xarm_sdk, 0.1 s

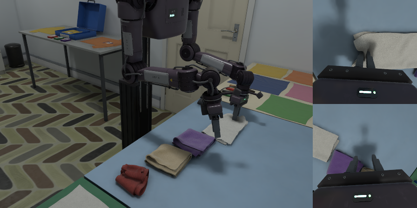R 481 -220 912, 25 0 -97, 54 -83 14, 42. L 431 138 798, -1 -14 -99, -5 -99 14, 8. Base. Camera 785 -1006 1425, -54 72 -45, 80 61 2
right.set_servo_cartesian([481.1, -220.0, 912.1, 171.8, -11.7, 34.7])
right.set_gripper_position(324)
left.set_servo_cartesian([430.8, 137.5, 797.6, 172.0, 0.1, -3.2])
left.set_gripper_position(63)
base.move(0.0, 0.0, 0.0)

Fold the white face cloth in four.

right.set_servo_cartesian([481.3, -220.0, 912.0, 171.8, -11.7, 34.7])
left.set_servo_cartesian([429.8, 135.2, 801.9, 172.0, -0.3, -3.2])
left.set_gripper_position(52)
base.move(0.0, -0.1, 0.0)
